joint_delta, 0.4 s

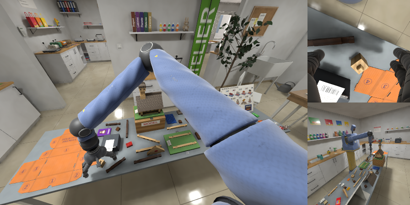R joints 103 -8 -119 112 -53 0 98, 484 241 73, -2 8 -100, -33 94 8, 145, tips 0 -85 177, 15 83 178, -15 83 178. Torso joints 689. Base. Camera 141 -20 778, 77 -18 -61, -23 -97 0

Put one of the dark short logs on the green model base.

R526537486553480500504501t500500500i500500500m500500500
